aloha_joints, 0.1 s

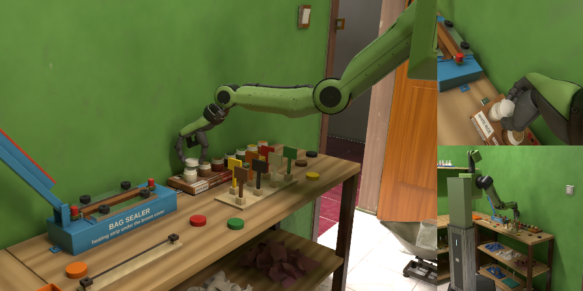R joints 39 -6 52 -54 -8, 688 -77 891, 0 0 -100, 98 17 0, 36, tips 15 21 124, 23 72 125, 6 71 125, -10 42 56. Torso joints 814. Base. Camera 75 961 1320, 43 -85 -30, -89 -46 1
[0.678, -0.109, 0.900, -0.939, -0.133, 0.38, 0.015, 0.021, 0.124, 0.023, 0.072, 0.125, 0.006, 0.071, 0.125, -0.010, 0.042, 0.056, 0.814, 0.000, 0.000, 0.000]

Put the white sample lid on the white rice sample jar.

[0.687, -0.122, 0.864, -0.909, -0.156, 0.22, 0.016, 0.032, 0.122, 0.023, 0.067, 0.124, 0.006, 0.066, 0.124, -0.010, 0.043, 0.056, 0.814, 0.000, 0.000, 0.000]
